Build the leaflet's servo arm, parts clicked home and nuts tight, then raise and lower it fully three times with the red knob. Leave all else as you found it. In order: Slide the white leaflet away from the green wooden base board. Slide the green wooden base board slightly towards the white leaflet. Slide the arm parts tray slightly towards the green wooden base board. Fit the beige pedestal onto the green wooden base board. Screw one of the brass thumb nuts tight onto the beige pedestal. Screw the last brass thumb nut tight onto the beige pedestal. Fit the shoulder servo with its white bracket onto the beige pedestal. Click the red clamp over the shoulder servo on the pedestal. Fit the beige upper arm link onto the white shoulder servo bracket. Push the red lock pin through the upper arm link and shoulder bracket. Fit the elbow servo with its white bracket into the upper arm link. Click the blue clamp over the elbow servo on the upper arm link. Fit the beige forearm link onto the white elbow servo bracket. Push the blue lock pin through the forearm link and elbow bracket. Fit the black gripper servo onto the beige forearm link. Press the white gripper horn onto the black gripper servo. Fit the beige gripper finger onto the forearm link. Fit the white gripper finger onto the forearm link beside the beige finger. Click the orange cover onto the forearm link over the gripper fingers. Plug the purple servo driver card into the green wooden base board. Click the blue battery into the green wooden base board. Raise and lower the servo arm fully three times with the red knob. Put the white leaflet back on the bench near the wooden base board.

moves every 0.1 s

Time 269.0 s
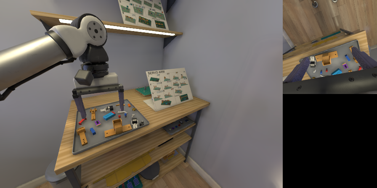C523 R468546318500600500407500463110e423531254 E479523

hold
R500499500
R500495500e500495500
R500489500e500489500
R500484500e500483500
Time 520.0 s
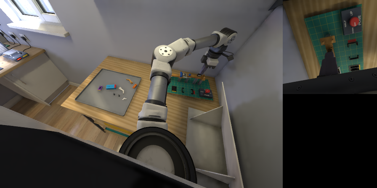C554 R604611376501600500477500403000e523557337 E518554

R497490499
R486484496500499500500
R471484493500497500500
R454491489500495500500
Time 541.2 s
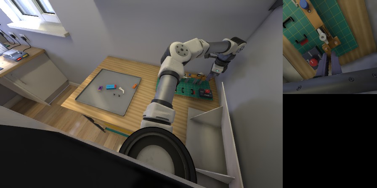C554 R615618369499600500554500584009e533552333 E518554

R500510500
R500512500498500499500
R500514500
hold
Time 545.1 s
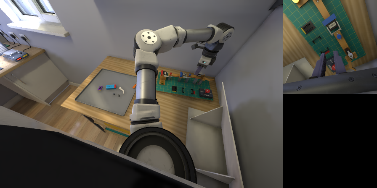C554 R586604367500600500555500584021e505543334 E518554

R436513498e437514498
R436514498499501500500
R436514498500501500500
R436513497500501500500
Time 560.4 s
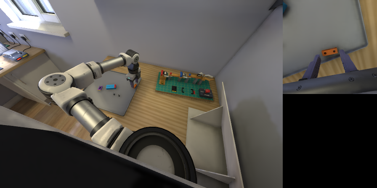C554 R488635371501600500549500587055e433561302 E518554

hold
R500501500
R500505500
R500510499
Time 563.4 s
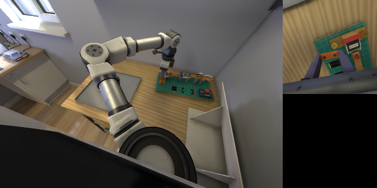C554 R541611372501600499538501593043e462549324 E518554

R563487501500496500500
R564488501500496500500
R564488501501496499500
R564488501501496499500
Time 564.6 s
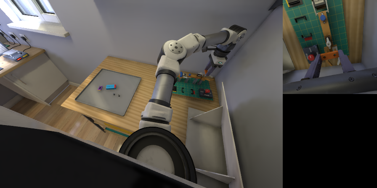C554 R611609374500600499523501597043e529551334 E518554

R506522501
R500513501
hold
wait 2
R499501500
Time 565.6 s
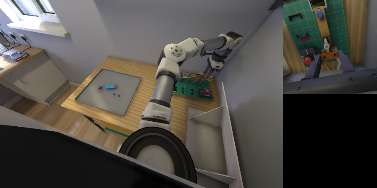C554 R611614374500600500523500597043e530555335 E518554

R500504500
R500505500
R500506501
R500504501
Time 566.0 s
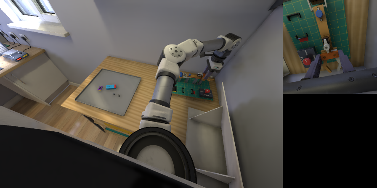C554 R611616374500600500523500597043e530555335 E518554

R500502500
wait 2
R500507500
R500512500
R500515500
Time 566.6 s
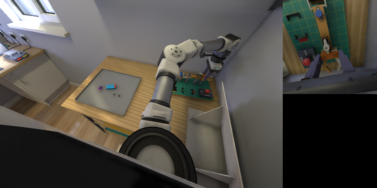C554 R612617374501600500523499597043e531556335 E518554

R500517500
R500517500
R500516500
R500509500
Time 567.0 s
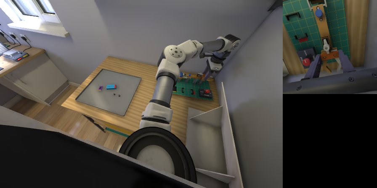C554 R612617375501600501523499597043e531556335 E518554

R500503500
R500499500
R500496500
R500495500
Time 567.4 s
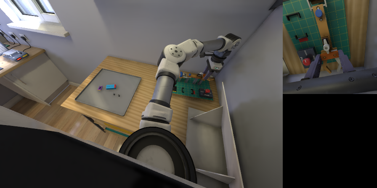C554 R611616374500600500523500597043e530555335 E518554

hold
hold
hold
R500502500
R500505500
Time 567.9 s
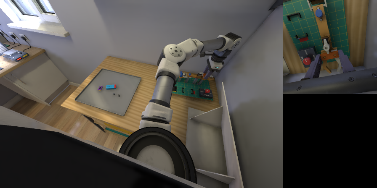C554 R611616374501600500523500597043e530555335 E518554

hold
hold
R500501500
hold
R500501500500501500513
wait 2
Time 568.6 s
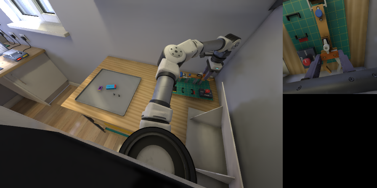C554 R611617374500600500523500597043e530556335 E518554

hold
hold
hold
R500499500
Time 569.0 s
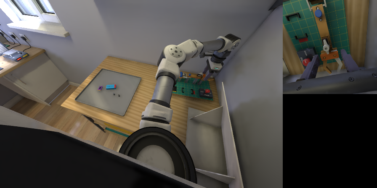C554 R611617374500600500524500597056e530556335 E518554

R500493500
R499486500
R495475499
R487468499
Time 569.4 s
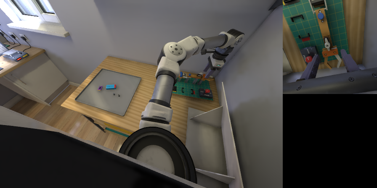C554 R610610374500600500524500597056e530553334 E518554

R467471499500499500500
R448480498e445487506
R435493498499499500500e433491505
R433502498499499500500
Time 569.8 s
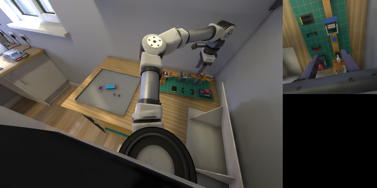C554 R589603373501600500522500597056e511547336 E518554

R432508498
R433510497
R432510497499499500500
R433510498
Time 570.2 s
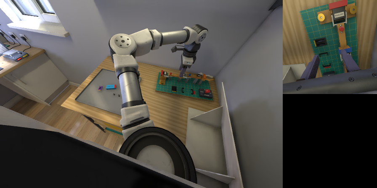C554 R562607372501600500521500598056e484545332 E518554

R433510498
R433510497500499501500
R433510497e448505474
R433510498e451507472
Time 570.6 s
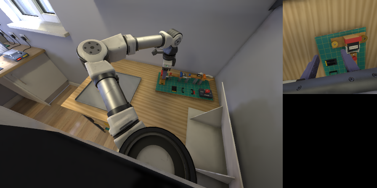C554 R535610371501600501520499598056e462546323 E518554

R433510498499499500500e454508470
R433510497
R433510497
R433510497500499501500
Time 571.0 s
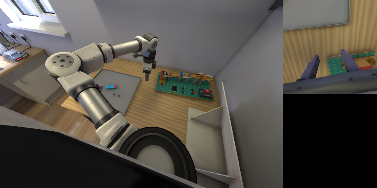C554 R508614370501600500519500598056e444549310 E518554

R433510497
R433510497
R433510497499499500500
R433510497e477512468
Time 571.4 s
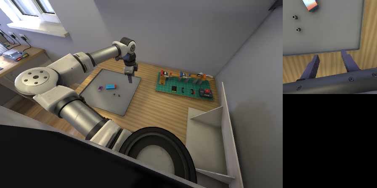C554 R481618368501600500518500598056e432551296 E518554

R433509497
R433509497500499501500
R433510497
R434511497500499500500
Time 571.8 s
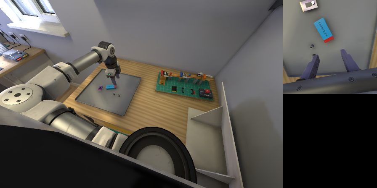C554 R454622367501600500517500599056e424556284 E518554

R435512497500499500500
R437514497
R444517498
R454519498500499501500
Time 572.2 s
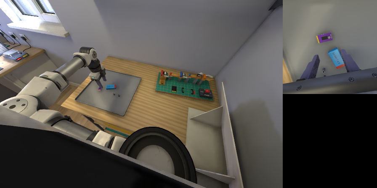C554 R429629366501600500516500599056e421560278 E518554

R468518499
R481515499
R492509500
R497504500
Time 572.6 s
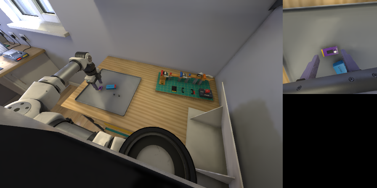C554 R422634366501600500515500599056e421564277 E518554

hold
hold
R501506500
R501512500
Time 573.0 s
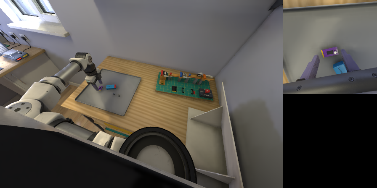C554 R422635366501600500515500599056e420564277 E518554

R500517500
R500515500
R500510500
hold
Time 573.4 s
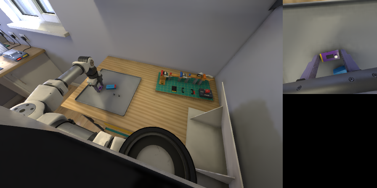C554 R423640366501600500515500599056e420567277 E518554

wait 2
R500500500500500500460
R500500500500500500460
R500500500500500500460
R500500500500500500460
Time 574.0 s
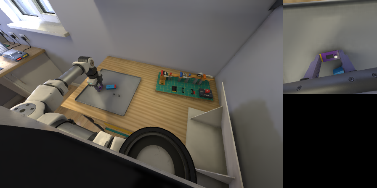C554 R423641366501600500515500599045e420567277 E518554

R500500500500500500490
R500500500500500500490
R500496500500500500490
R501490500
R507481500
